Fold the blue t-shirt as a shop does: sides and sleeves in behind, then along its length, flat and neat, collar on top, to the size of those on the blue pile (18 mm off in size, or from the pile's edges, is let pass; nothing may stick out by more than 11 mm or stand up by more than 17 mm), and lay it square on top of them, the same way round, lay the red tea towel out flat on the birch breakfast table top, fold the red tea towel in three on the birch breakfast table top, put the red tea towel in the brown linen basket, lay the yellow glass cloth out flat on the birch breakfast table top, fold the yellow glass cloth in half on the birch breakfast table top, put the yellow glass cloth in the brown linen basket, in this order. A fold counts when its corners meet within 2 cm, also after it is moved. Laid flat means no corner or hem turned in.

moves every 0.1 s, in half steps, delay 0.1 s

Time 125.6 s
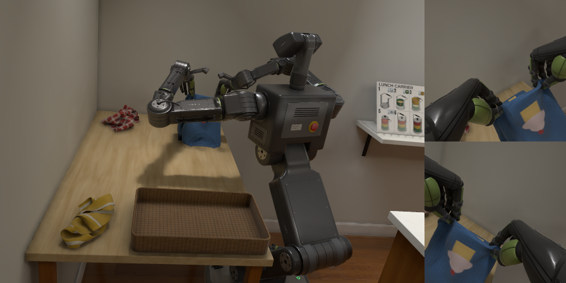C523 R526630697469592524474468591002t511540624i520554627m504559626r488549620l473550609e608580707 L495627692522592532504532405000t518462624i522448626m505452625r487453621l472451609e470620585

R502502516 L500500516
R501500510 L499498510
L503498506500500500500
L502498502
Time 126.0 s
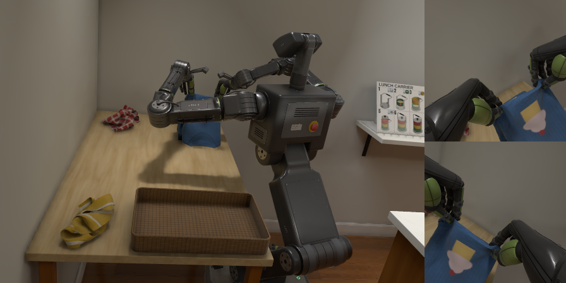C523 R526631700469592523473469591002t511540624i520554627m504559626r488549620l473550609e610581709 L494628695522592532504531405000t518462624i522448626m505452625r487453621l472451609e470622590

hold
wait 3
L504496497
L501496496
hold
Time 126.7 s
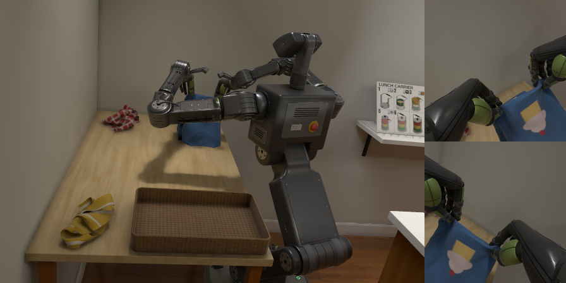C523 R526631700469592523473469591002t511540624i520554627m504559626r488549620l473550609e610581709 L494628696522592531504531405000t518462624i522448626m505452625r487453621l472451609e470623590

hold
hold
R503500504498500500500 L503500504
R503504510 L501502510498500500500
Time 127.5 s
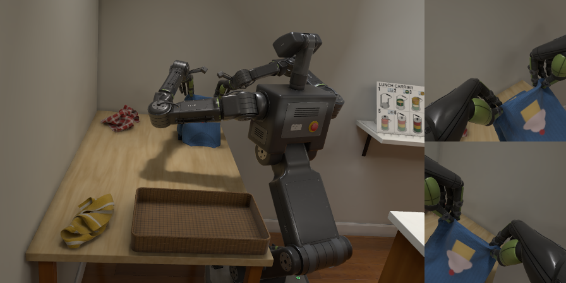C523 R525633704469593520472471592002t511540624i520554627m504559626r488549620l473550609e612582710 L494630700523593529504529404000t518462624i522448626m505452625r487453621l472451609e470624594

R499518533494500499500 L497518533494502501500
R499520533494498499500 L497518533494502499500
R499520533494498499500 L497520533494502499500
R499520533494498499500 L497522533492502499500
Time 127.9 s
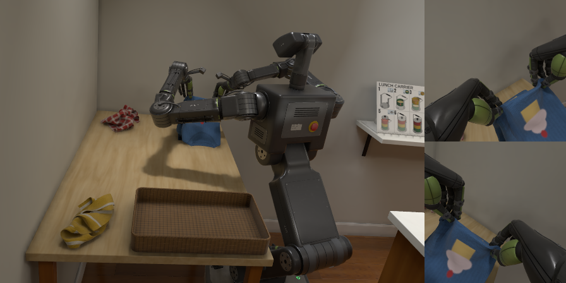C523 R524638712470594515471476593002t511540624i520554627m504559626r488549620l473550609e615586713 L493635707524594524503524403000t518462624i522448626m505452625r487453621l472451609e471627603

R498522531494498499500 L497520533494502501500
R498522531492498499500 L499522533494500501500
R500524528492498499500 L498524531492500499500
R500524528494498499500 L496524529492502499500
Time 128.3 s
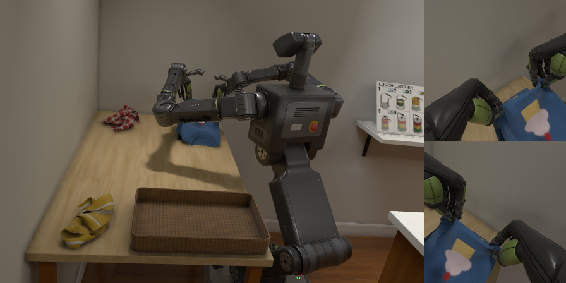C523 R523643718471595509469482593002t511540624i520554627m504559626r488549620l473550609e617590715 L492640714524595518502519402000t518462624i522448626m505452625r487453621l472451609e473629611

R498524529494498499500 L496524529494502501500
R498524529492500499500 L496526529494502501500
R500526526492500499500 L498526529492502499500
R500526526492498499500 L498526529492502499500
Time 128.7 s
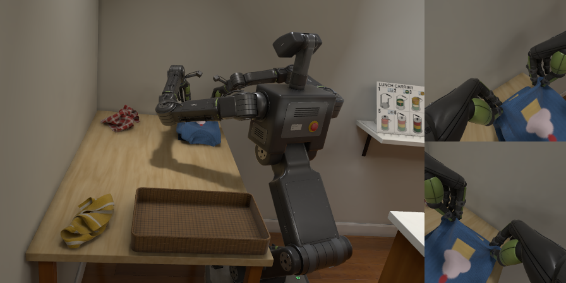C523 R522649724472596503468488594002t511540624i520554627m504559626r488549620l473550609e618594716 L491646721525596513500513401000t518462624i522448626m505452625r487453621l472451609e475630619

R500524526492496499500 L498526527492502499500
R500526526492498497500 L498528527492502499500
R500526524492498497500 L498526527490502499500
R499526522490496497500 L498528527490502501500
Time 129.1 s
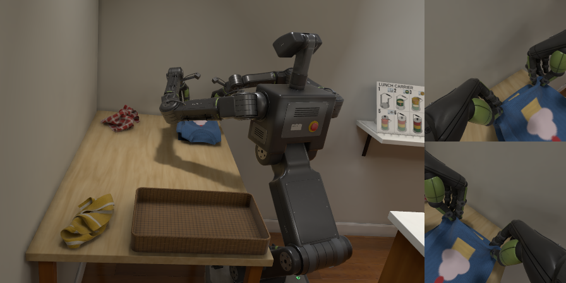C523 R521655730474597497467494594002t511540624i520554627m504559626r488549620l473550609e619598717 L490653727526596506498506400000t518462624i522448626m505452625r487453621l472451609e478631627

R499524522490496499500 L498528525490502501500
R499522522492498499500 L499526522492502499500
R501520518492498499500 L499522520492502499500
R502516514494498499500 L498520514494502501500
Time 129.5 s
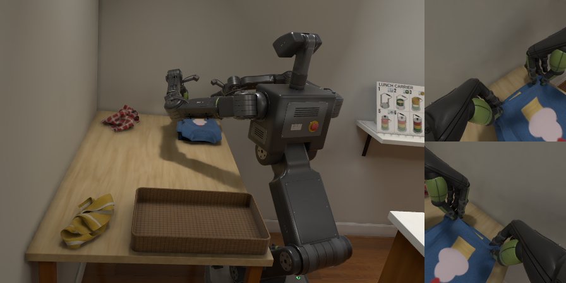C523 R521661735475596489464501593002t511540624i520554627m504559626r488549620l473550609e619602717 L489659732527596498497499400000t518462624i522448626m505452625r487453621l472451609e482630635

R501510510496498499500 L499512510496502501500
R501506506496500499500 L501506506496502501500
hold
hold
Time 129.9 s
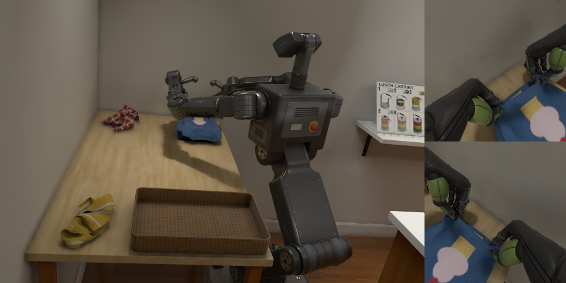C523 R520663736477596486463505593002t511540624i520554627m504559626r488549620l473550609e618605717 L489662734527596494495495400000t518462624i522448626m505452625r487453621l472451609e485629639

hold
hold
R504498499 L502498500
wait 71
R505490495502500500500 L503490493502498500500
R504484489504500501500 L504482487504498501500
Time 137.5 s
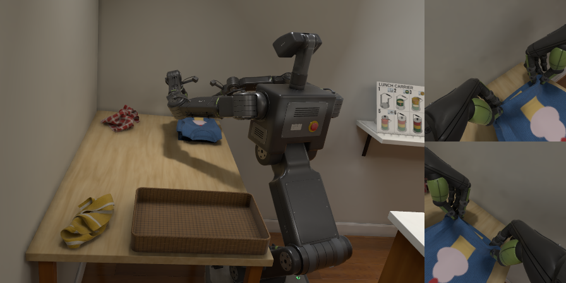C523 R520663736476596486464505593002t511540624i520554627m504559626r488549620l473550609e618605717 L489662734527596494495495400000t518462624i522448626m505452625r487453621l472451609e485629640

R506474483507502503500 L505472479506498501500
R507464477508502503500 L506462473510498501500e477496465
R508456469510504503500 L507454467512498502500
R509452462512504502500 L508450460512498502500
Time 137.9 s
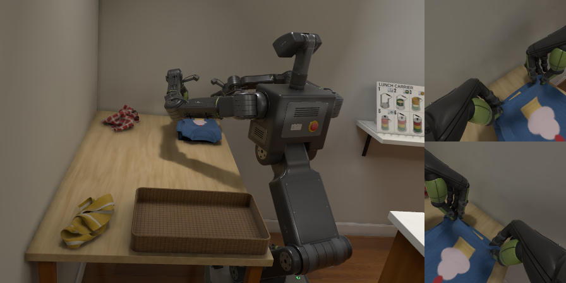C523 R521660734475596489465501594002t511540624i520554627m504559626r488549620l473550609e619601718 L489658731526596498496499400000t518462624i522448626m505452625r487453621l472451609e482630634

R508452460512504502500 L508450456512498500500
R508450460512504502500 L508450456512498500500
R508450460512504502500 L510450456512498502500
R508452458510502503500 L509452454510498503500
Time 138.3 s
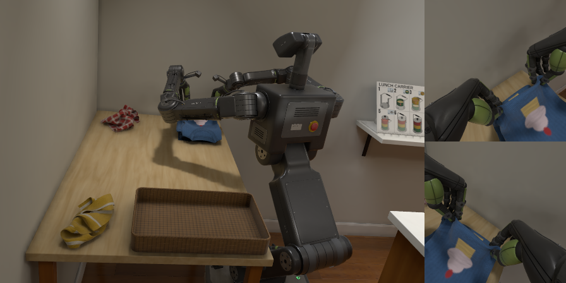C523 R522650727473596499468492594002t511540624i520554627m504559626r488549620l473550609e619594717 L490648723525596508498509400000t518462624i522448626m505452625r487453621l472451609e476629623

R510452456510502503500 L509452454510498501500
R510452456510504501500 L509452454510498501500
R509452454510504501500 L509454452510498501500
R509454454510504501500 L509456452510498501500
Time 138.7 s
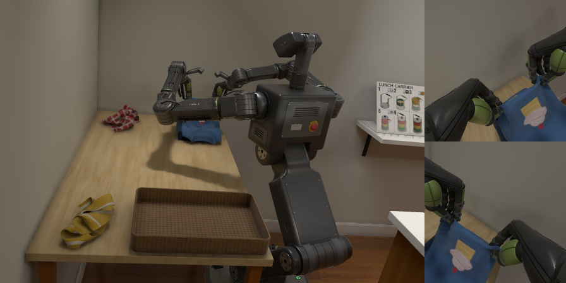C523 R523639717472595509471482594002t511540624i520554627m504559626r488549620l473550609e617587714 L492638713524596517500518402000t518462624i522448626m505452625r487453621l472451609e473628612

R509454454508504501500 L511458452508500503500
R509456452508502501500 L511458452508500503500
R511458450508502503500 L511458450510500501500
R511460450508502503500 L511462450508498499500
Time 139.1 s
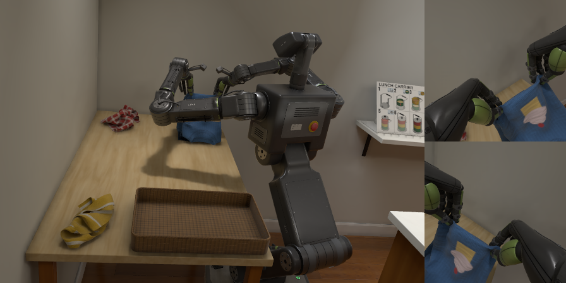C523 R525629707471594517473475593002t511540624i520554627m504559626r488549620l473550609e614580711 L493629703522594525501525403000t518462624i522448626m505452625r487453621l472451609e470625602

R511460448508504503500 L511466448508500499500
R510464446508504503500 L511466448508500501500
R510466444508502503500 L510468446508500501500
R512466446506502501500 L512468446508500499500
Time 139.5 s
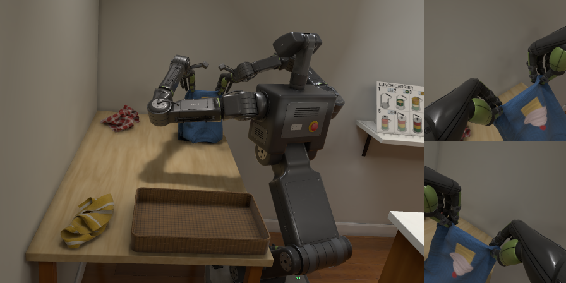C523 R526622698470593523476469592002t511540624i520554627m504559626r488549620l473550609e610574706 L495622694523593530501531405000t518462624i522448626m505452625r487453621l472451609e469620589

R512468446506502501500 L512472446508500499500
R511472448507502503500e478468463 L511474450506500499500
R509478454505502503500e484460458 L510478456504500499500
R509480462504502501500e490456459 L509482464504500499500
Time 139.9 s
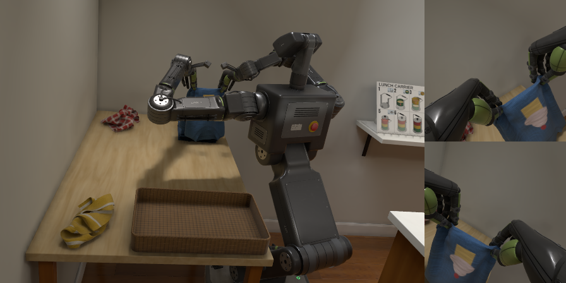C523 R528616686469591528477464591002t511540624i520554627m504559626r488549620l473550609e606568699 L497616682522591536502536407000t518462624i522448626m505452625r487453621l472451609e471612573

R508486473e493464465 L506488475
R506490483502500500500e496474474 L506492483502500500500
R505496491e498488484 L505496491
hold
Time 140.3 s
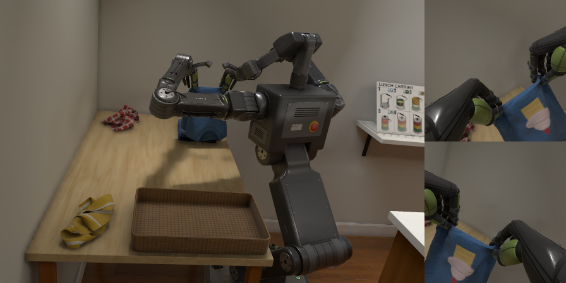C523 R529613679468590531479461590002t511540624i520554627m504559626r488549620l473550609e604560692 L498613675523589538502539408000t518462624i522448626m505452625r487453621l472451609e475603563

R502498500
hold
hold
hold
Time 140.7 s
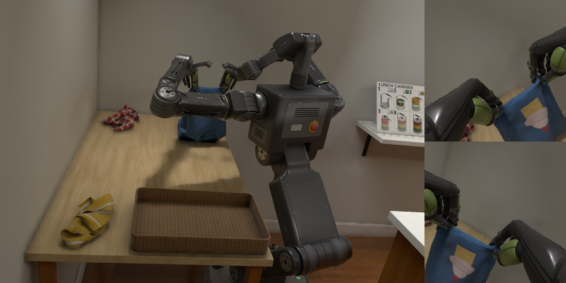C523 R529613679468590531479461590002t511540624i520554627m504559626r488549620l473550609e604560691 L498613674523589539503539408000t518462624i522448626m505452625r487453621l472451609e475602563

hold
hold
hold
hold
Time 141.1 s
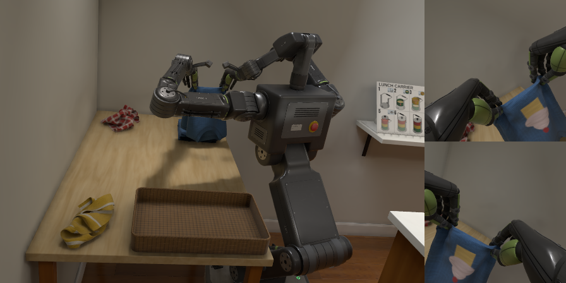C523 R529612679468590531479461590002t511540624i520554627m504559626r488549620l473550609e605560691 L498613674523589539503539408000t518462624i522448626m505452625r487453621l472451609e475602563

hold
hold
hold
hold
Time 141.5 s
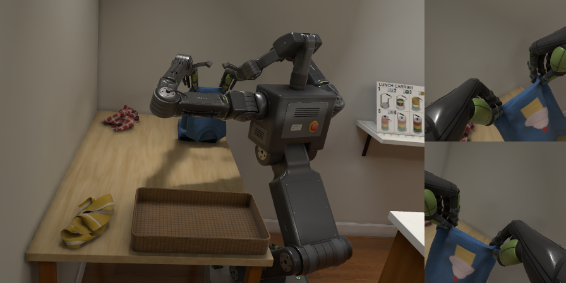C523 R529613679468590531479461590002t511540624i520554627m504559626r488549620l473550609e605560691 L498613674523589539503539408000t518462624i522448626m505452625r487453621l472451609e475602563

hold
hold
R504504501 L502502502
R504510501 L504510501
R504520501 L504520501
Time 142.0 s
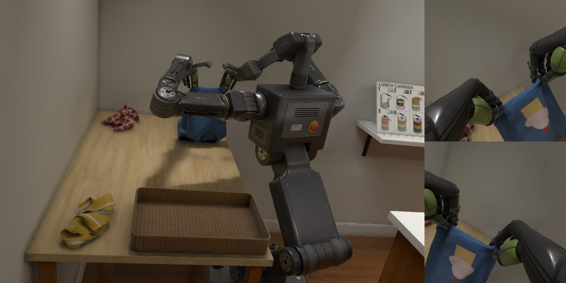C523 R529613679468590531479461590002t511540624i520554627m504559626r488549620l473550609e604560692 L498614675523589539503539408000t518462624i522448626m505452625r487453621l472451609e475602563

R507528503 L505526503
R505534509 L506532511
R504536516498500500500 L505536518498500500500
R502532526496500501500e498532527 L502532526496500501500
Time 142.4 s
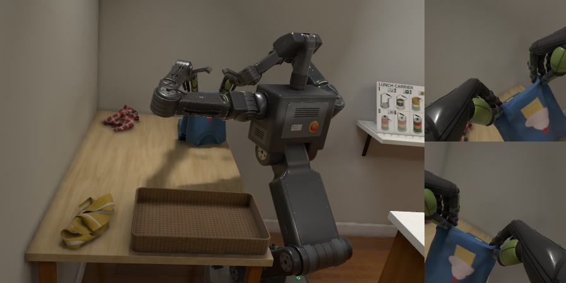C523 R530619680468590531479461590002t511540624i520554627m504559626r488549620l473550609e603562693 L498619675523589539503539408000t518462624i522448626m505452625r487453621l472451609e476602562

R499526535496500499500e504546540 L499526535494500501500
R498522541496498499500e508552541 L498522541494502501500
R498518541496498499500e512548539 L498518543496502501500e484552559
R498512541496500499500e515536532 L496512541496500501500
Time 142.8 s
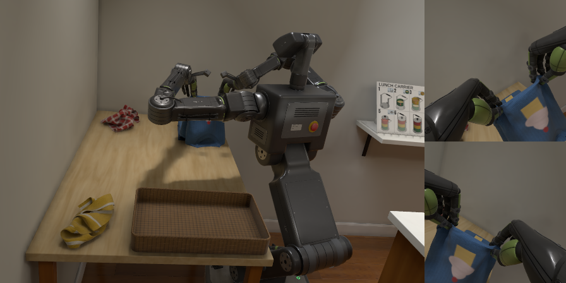C523 R529625686469591528478464591002t511540624i520554627m504559626r488549620l473550609e604571700 L498626682523591535502536407000t518462624i522448626m505452625r487453621l472451609e472612572

R498510541496500499500e516532528 L496508541496500501500
R498510543e518526524 L496508541496500501500
R498510543496498501500 L496508541496500503500
R498512541496498499500 L496512541496502503500
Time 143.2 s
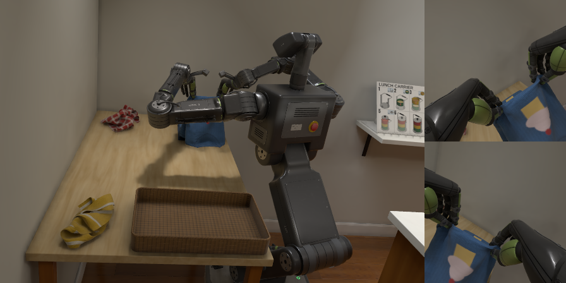C523 R528629697470592525477467592002t511540624i520554627m504559626r488549620l473550609e608578707 L496629692523592532501532405000t518462624i522448626m505452625r487453621l472451609e470621584

R498514541494500499500 L498514541494502501500
R496516539494500499500e515530520 L496516539494500501500
R496520539494498499500 L495518537494500501500
R497522537494498501500 L495520537494502499500
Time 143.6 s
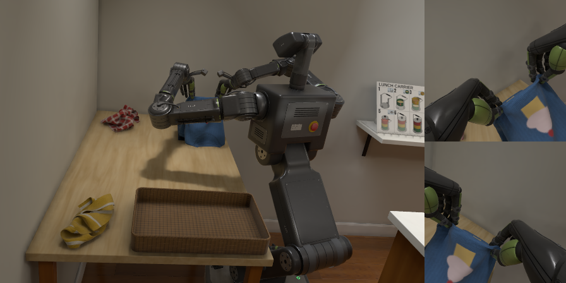C523 R527632705471593520476472593002t511540624i520554627m504559626r488549620l473550609e612582711 L495633701523593527500528404000t518462624i522448626m505452625r487453621l472451609e470626596

R497520537494498501500 L495520537494502499500
R497522537492498499500 L495522535492502499500
R497524537492498499500 L495522535492502499500
R497524535492498499500 L495524535494502501500
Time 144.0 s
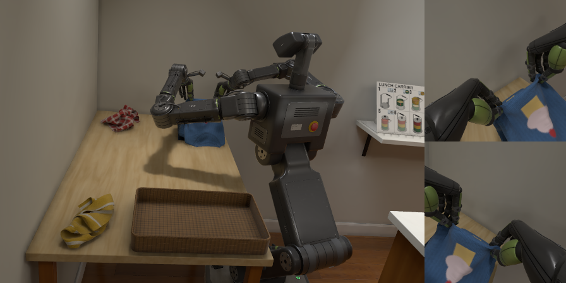C523 R525638713471595514474478594002t511540624i520554627m504559626r488549620l473550609e615587714 L494638709525595521499522403000t518462624i522448626m505452625r487453621l472451609e472629605

R497524533492498499500 L495526533494502501500
R497526533492498499500 L495526533492500499500
R497528533492498499500 L497526533492500499500
R497528533492498499500 L496528531492502501500
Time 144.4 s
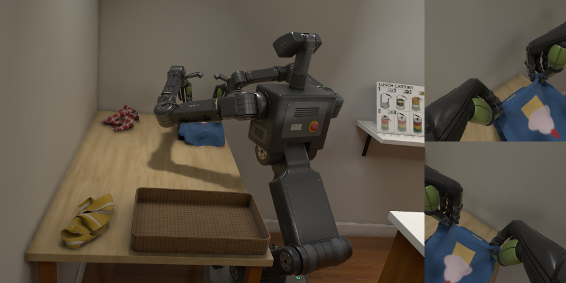C523 R524643720472596509473483595002t511540624i520554627m504559626r488549620l473550609e618592716 L492644716525595516498518402000t518462624i522448626m505452625r487453621l472451609e474630614

R498528531492498499500 L496528531492504501500
R498530531492498499500 L496528531490502499500
R498530531492498499500 L496528531490502499500
R498530531490496497500 L496530529490502501500
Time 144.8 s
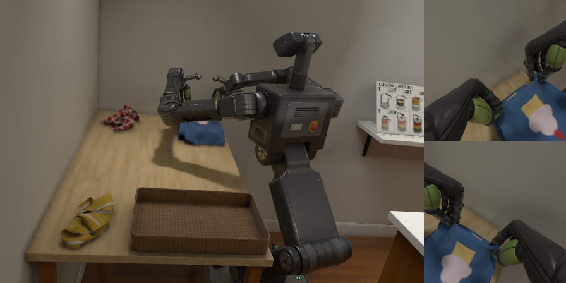C523 R523650727473596502471490595002t511540624i520554627m504559626r488549620l473550609e619597717 L491651722526596509496511401000t518462624i522448626m505452625r487453621l472451609e477631622

R498530529490496497500 L496530529490502501500
R498530529490498497500 L496530527490502499500
R498530527490498499500 L496528527490504499500
R497524521490496499500 L497524523490504499500
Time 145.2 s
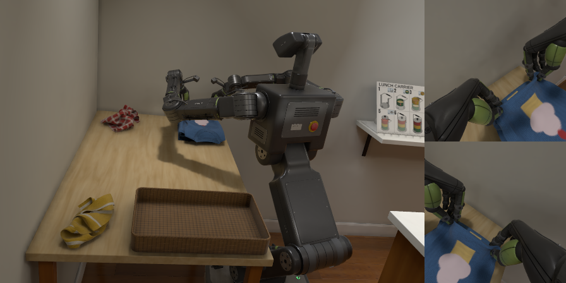C523 R522657733475597494469498595002t511540624i520554627m504559626r488549620l473550609e619601717 L490658729526596501494503400000t518462624i522448626m505452625r487453621l472451609e481631631

R500520516492498499500 L499518518492502501500
R502512512494498499500 L501514510494500501500
R501508508 L501508506496500501500
hold
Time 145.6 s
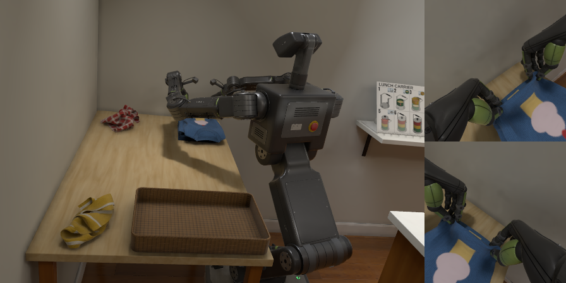C523 R521662737476596487467504594002t511540624i520554627m504559626r488549620l473550609e618605717 L490663733527596494492496400000t518462624i522448626m505452625r487453621l472451609e485630638

hold
hold
L502498500
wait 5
R503498504498500500500 L502498500
